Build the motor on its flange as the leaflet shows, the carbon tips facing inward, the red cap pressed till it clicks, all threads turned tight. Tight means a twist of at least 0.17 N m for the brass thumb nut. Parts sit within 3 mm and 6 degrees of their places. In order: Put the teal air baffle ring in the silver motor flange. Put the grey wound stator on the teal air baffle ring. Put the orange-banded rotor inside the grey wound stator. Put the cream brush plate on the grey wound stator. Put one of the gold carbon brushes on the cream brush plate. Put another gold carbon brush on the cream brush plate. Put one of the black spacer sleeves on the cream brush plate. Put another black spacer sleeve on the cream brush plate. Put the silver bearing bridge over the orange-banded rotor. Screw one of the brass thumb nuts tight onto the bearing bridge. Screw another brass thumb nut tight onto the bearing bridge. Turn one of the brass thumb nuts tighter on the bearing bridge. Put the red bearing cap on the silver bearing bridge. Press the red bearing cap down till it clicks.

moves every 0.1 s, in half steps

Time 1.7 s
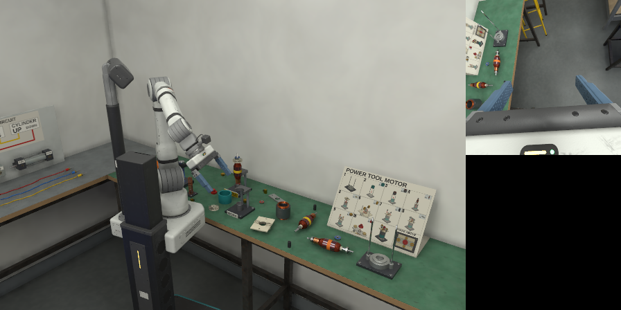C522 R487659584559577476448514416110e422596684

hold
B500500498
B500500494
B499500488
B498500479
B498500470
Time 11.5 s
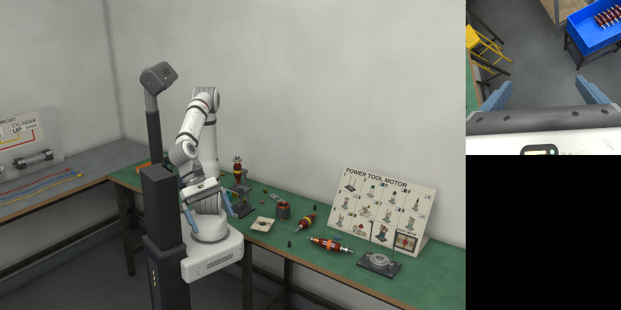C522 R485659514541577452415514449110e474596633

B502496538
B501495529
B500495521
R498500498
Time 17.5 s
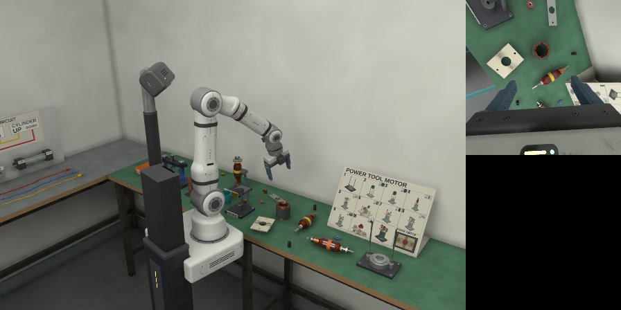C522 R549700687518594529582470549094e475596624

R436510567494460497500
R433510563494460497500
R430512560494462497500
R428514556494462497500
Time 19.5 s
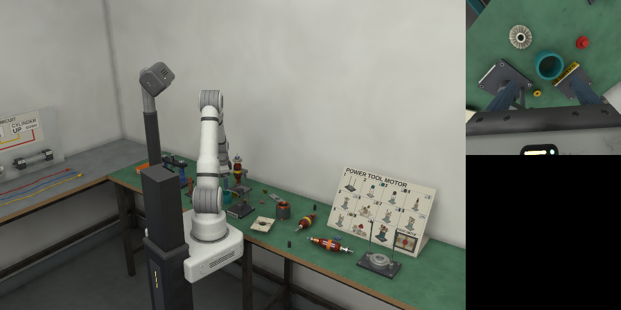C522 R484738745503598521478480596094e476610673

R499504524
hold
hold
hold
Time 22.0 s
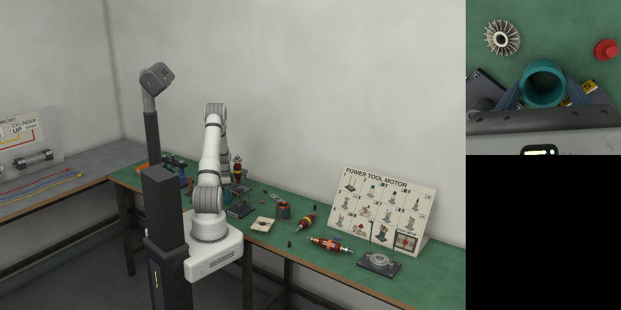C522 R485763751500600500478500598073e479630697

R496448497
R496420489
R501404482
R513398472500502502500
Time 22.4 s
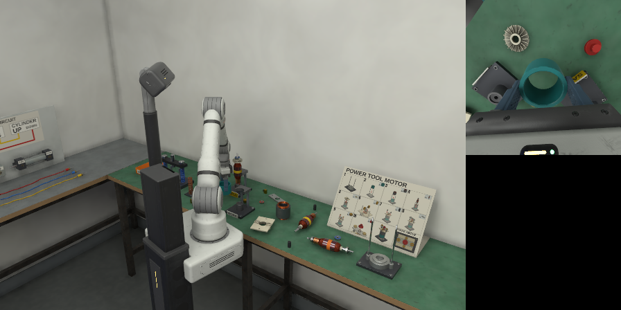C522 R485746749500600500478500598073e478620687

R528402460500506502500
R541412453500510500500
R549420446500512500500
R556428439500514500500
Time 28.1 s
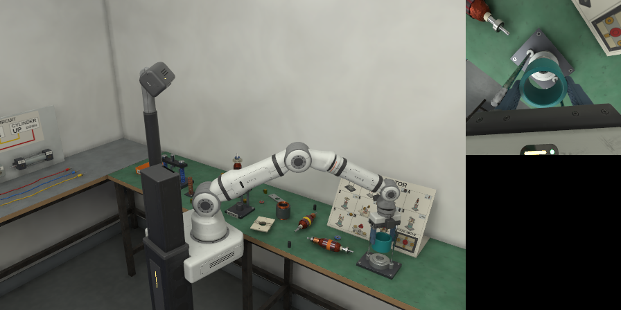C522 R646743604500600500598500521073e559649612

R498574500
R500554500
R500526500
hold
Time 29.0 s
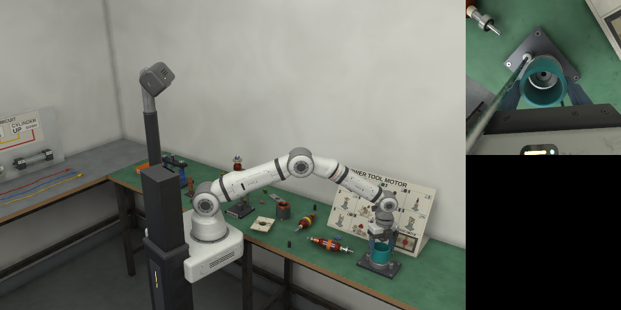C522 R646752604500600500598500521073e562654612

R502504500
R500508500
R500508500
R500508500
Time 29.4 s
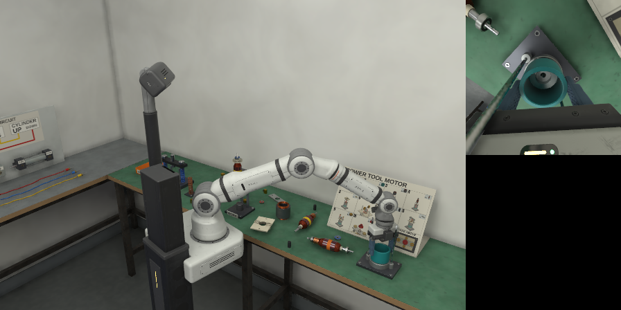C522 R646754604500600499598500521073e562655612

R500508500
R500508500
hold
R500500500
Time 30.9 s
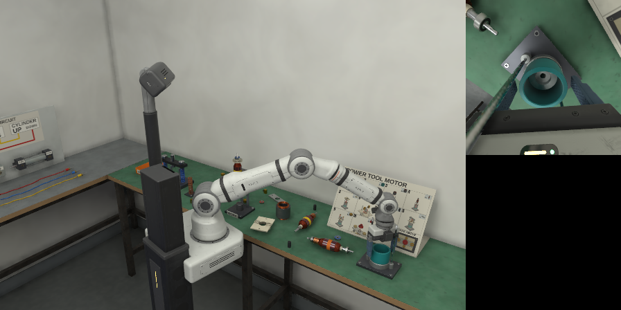C522 R646755604500600500598500521094e563656612

R500492500
R500476500
R498454500
R498430500
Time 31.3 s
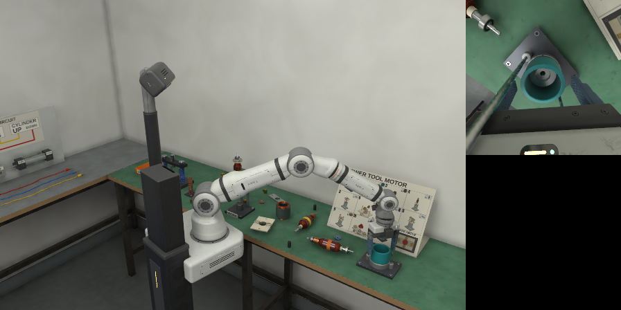C522 R646750604500600500598500521094e561653613

R500414500
R502400500
R500394500
R500390500
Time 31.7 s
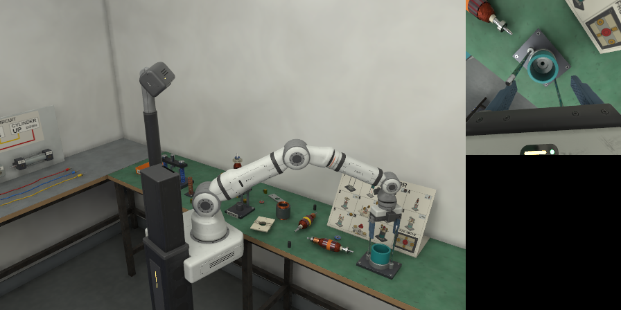C522 R646730604500600500598500521094e557645613

R490406510500498500500
R464448538500494500500
R439486566498490498500
R428508578498488498500
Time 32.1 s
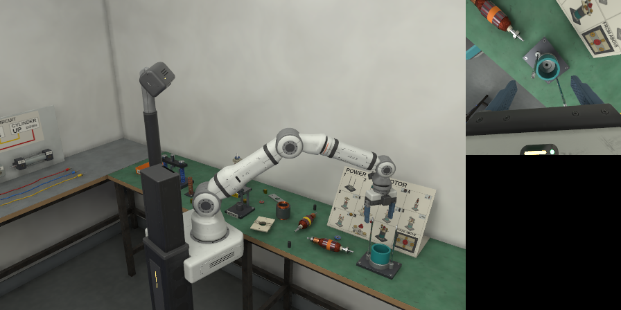C522 R639718611501600499597499525094e550634617

R426516580501486496500
R428522578501486496500
R428522578501484496500
R428522578501484496500
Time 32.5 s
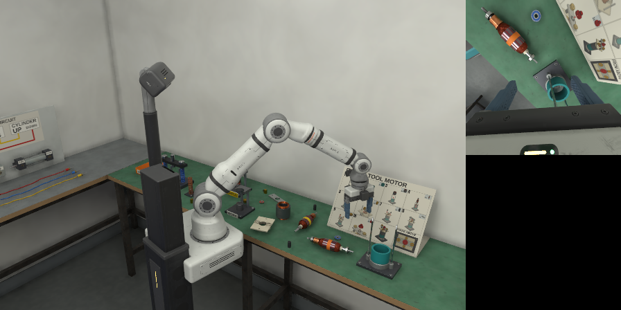C522 R624722627505600499594496535094e539622624

R428522578501484494500
R428522578501482494500
R428522578501482494500
R430524578501482494500
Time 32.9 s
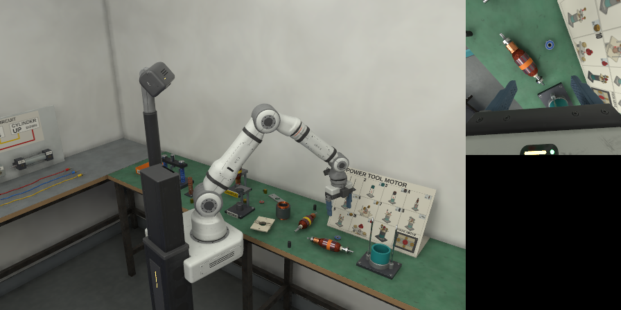C522 R609727644509600500588492546094e529615631

R430524578503480494500
R428522580503478496500
R428522578503478496500
R428522578503478494500
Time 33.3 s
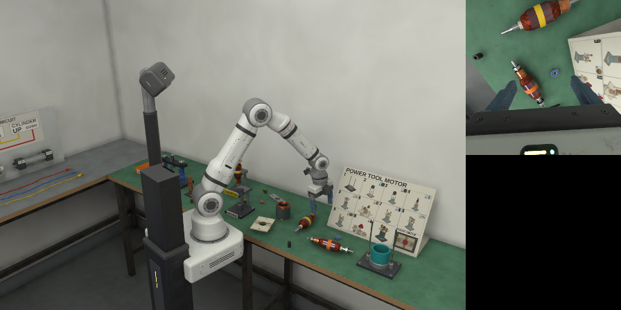C522 R594732660513599503580488559094e522611638

R428522578503478494500
R428522580503476494500
R430522580503476496500
R428520580503474496500
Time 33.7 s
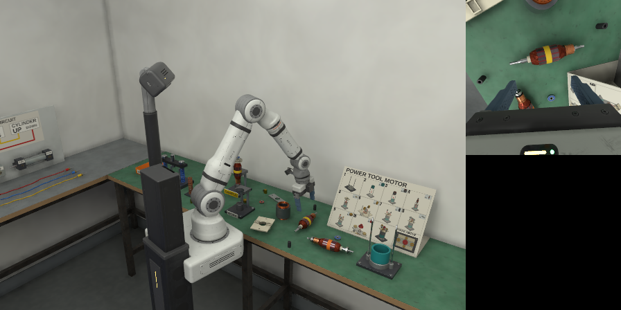C522 R579737677516598507568484571094e515609644

R428518580503474496500
R428516580503474496500
R428516580505474497500
R426512582504474499500
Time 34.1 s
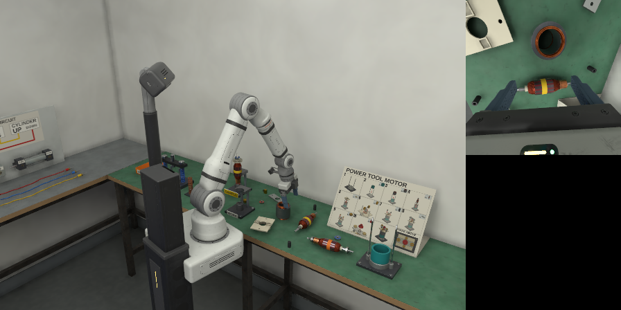C522 R564740694517598512553480582094e510609652

R436508569502476498500
R464504538
R490502510
hold
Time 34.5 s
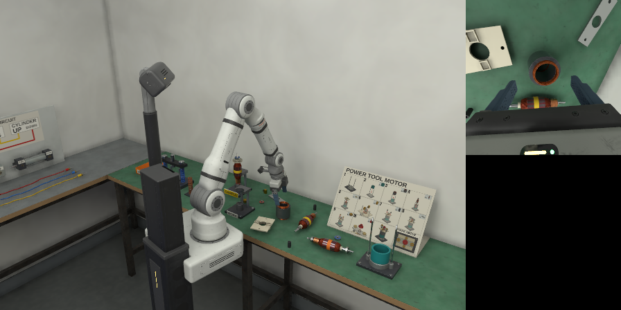C522 R556742703517598515544479587094e507609656

hold
R507520507492500511500
R514540513484500519500
R517556516482500521500
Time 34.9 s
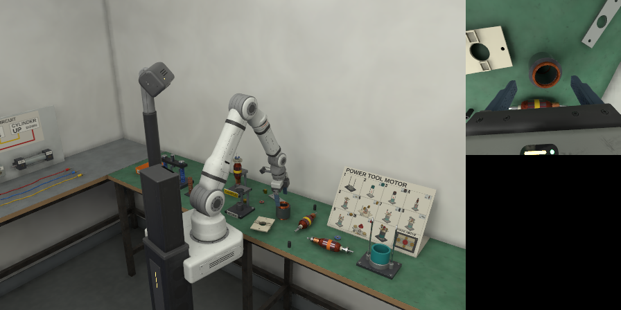C522 R557745704510599509545487588094e511613660

R510558510484500517500
R504558503488500512500
R504554501493500507500
R502544500
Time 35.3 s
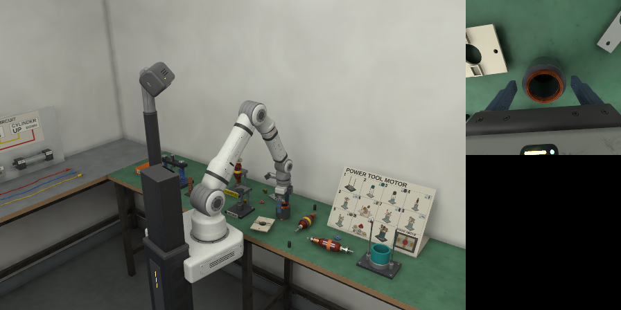C522 R558756705501600500546499589094e520622669

R500528500
R498514500
hold
hold
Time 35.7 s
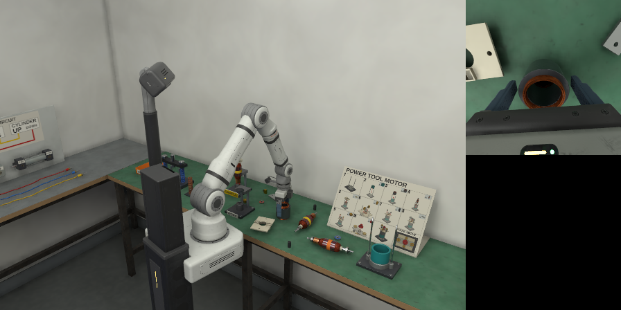C522 R559762705500600500546500589094e522625671

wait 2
R500498500500500500460
R500498500500500500460
R500500500500500500460
R500500500500500500460
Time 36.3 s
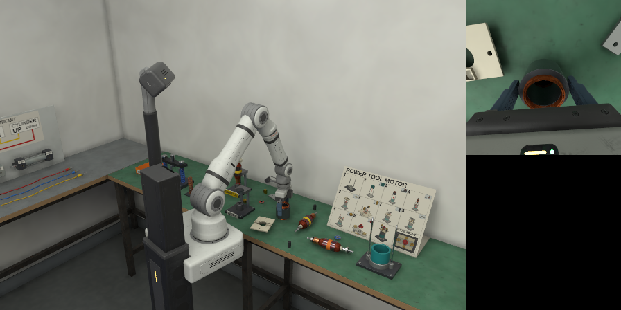C522 R559761705500600500546500589082e522625671

R500500500500500500460
R500500500500500500490
R500496498500500500490
R508480491500502500490
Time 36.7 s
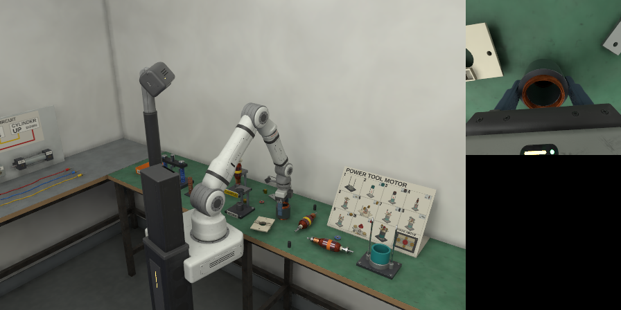C522 R559762706500600500546500589074e522625671

R518460479500506500500
R534440462500512500500
R547428444500518500500
R557430434500520500500
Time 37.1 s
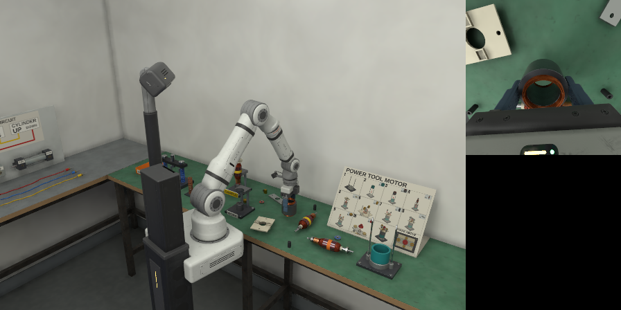C522 R567750696500600500554500584074e521619663

R560434430500522500500
R558438430500522500500
R560438430500522498500
R560440430500522498500
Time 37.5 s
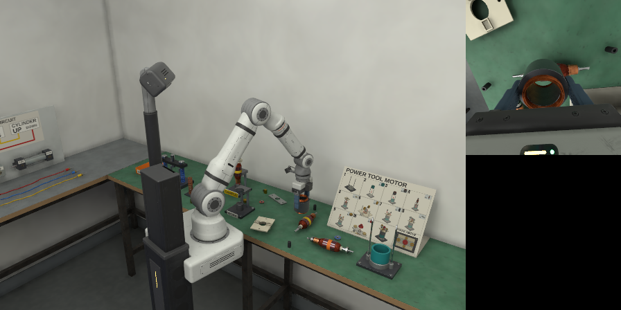C522 R579739682500600500567500574074e522615651

R560442428500522500500
R562442428500522500500
R562442428500520498500
R562442428500520498500
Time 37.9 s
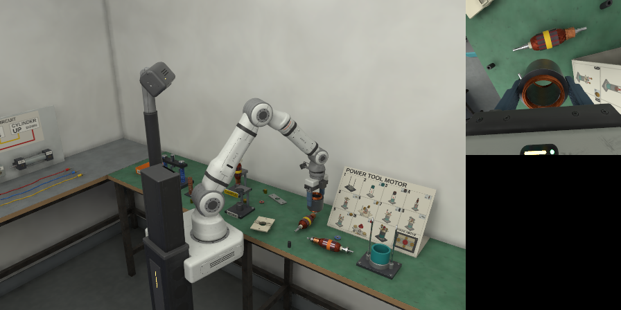C522 R592728667500600500577500563074e523613642

R561444426498520500500
R563446426498520500500
R563448426500520500500
R563446426500518498500
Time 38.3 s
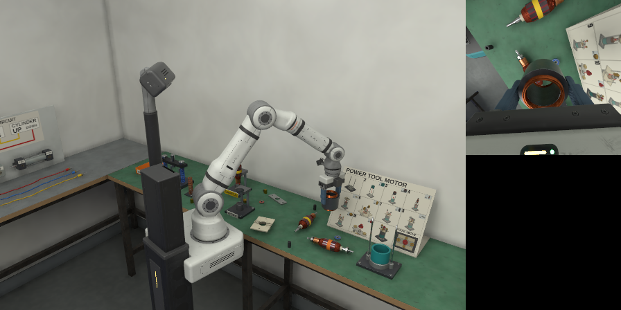C522 R605718651499600500586501551074e526613635

R563448426500518498500
R563450426500518498500
R563452426500516500500
R563450424500516500500
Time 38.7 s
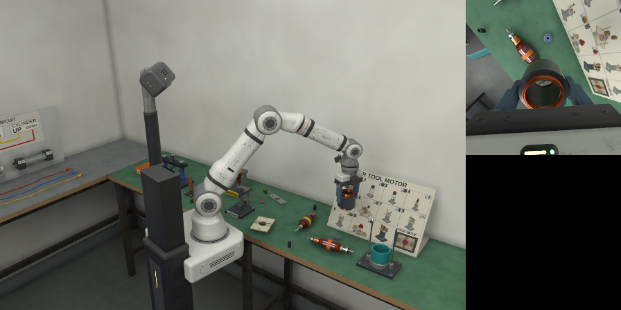C522 R618709636499600500591501540074e531616628

R563452424498516500500
R563456424498516498500
R566460423500514498500
R566464421500514500500
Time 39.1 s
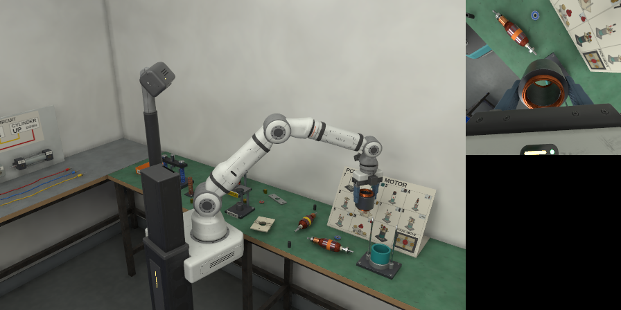C522 R632702620499600500595501530074e540623622

R566470421500514500500
R563486426500512498500
R555500435500510498500
R534516458498506498500
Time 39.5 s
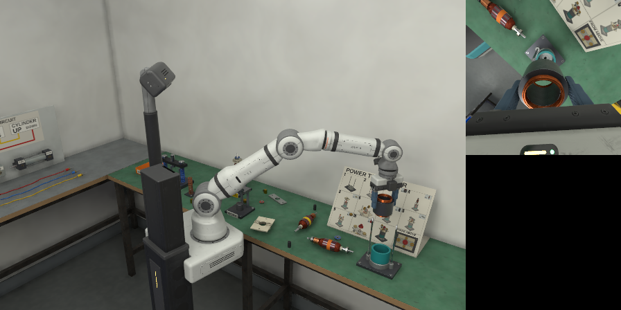C522 R643700606499600500597501522074e551636615

R518524479498504498500
R503514496
hold
R498490500
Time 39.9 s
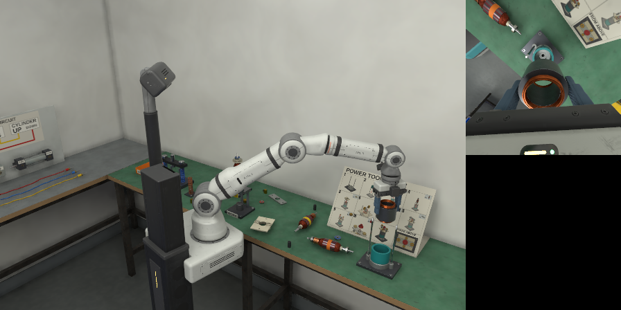C522 R646705604500600500598500521074e554640613

hold
R498498502
R498530502
R498566502
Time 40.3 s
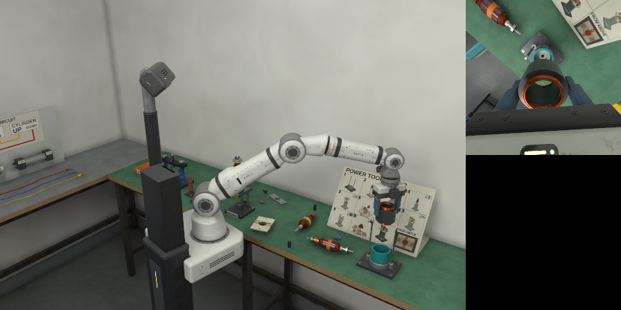C522 R646708604500600500598500521074e554640613

R498588502
R498588500
R496582499
R498576500
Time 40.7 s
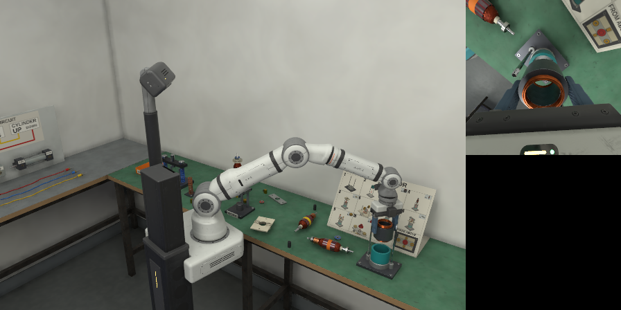C522 R646730604500600500598500521074e557644613

R498562500
R498542502
R498516502
hold
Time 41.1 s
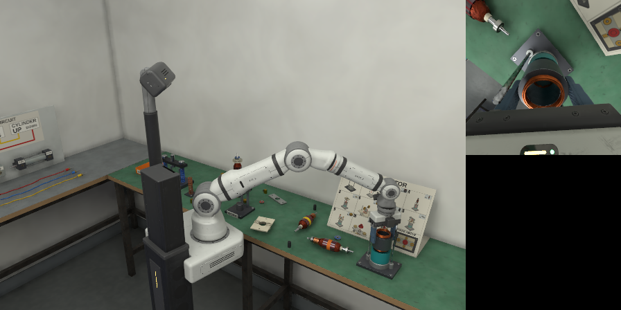C522 R646739604500600500598500521074e559648613

hold
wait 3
R496490499
R496488499
hold
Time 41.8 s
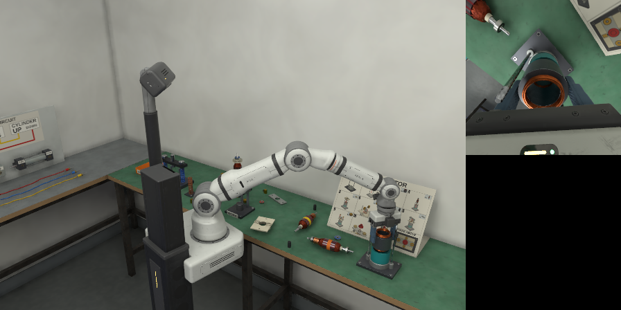C522 R646739604500600500598500521074e559648613

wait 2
R498492500
R498496500
R498500500
R498504500
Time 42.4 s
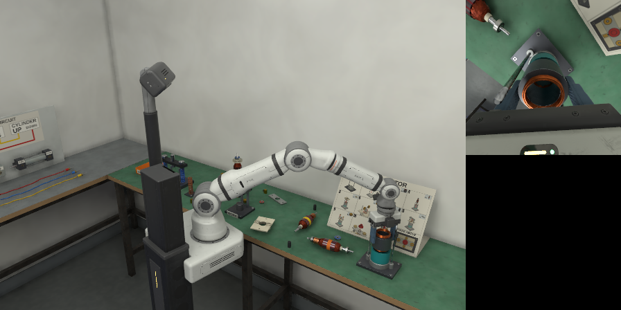C522 R646739604500600500598500521074e559648613

R498504500
R498504500
R498502500
R498502500
